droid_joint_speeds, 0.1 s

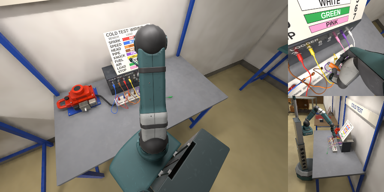R joints 41 29 108 33 50, 457 -293 197, 10 52 -85, 6 -86 -51, 1, tips 19 35 106, 19 57 107, 7 46 63. Torso joints 747. Base. Head -46 54. Camera -8 120 849, 42 -42 -81, -71 -70 0

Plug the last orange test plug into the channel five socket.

[-0.02, -0.01, 0.21, -0.47, 1.01, 1.00, 0.000, 0.000, 0.000, 0.000, 0.000, 0.000, 0.000, 0.000, 0.000, 0.000, 0.000, 0.000, 0.00, 0.00, 0.00]
